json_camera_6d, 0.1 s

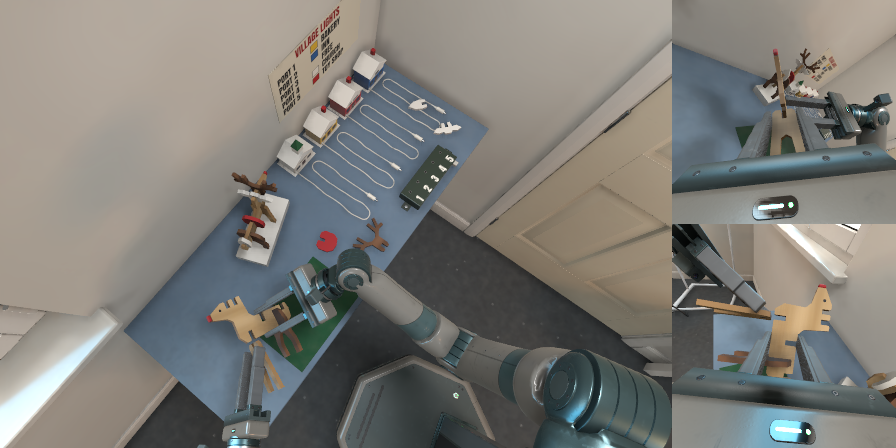R -163 226 938, -77 51 38, -47 -86 18, 47. L -183 292 897, 1 -84 55, 56 -45 -69, 45. Base. Camera 1119, 1 -30 -95
{"right": {"position": [-0.163, 0.226, 0.938], "rotation": [-0.423, 0.041, -0.905, -0.473, -0.862, 0.182], "gripper": 0.047}, "left": {"position": [-0.183, 0.292, 0.897], "rotation": [-0.826, -0.312, -0.469, 0.564, -0.449, -0.693], "gripper": 0.045}, "base": [0.000, 0.000, 0.000]}

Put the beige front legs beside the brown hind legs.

{"right": {"position": [-0.162, 0.226, 0.938], "rotation": [-0.422, 0.041, -0.906, -0.473, -0.862, 0.182], "gripper": 0.037}, "left": {"position": [-0.186, 0.287, 0.899], "rotation": [-0.825, -0.314, -0.469, 0.564, -0.445, -0.696], "gripper": 0.036}, "base": [0.000, 0.000, 0.000]}
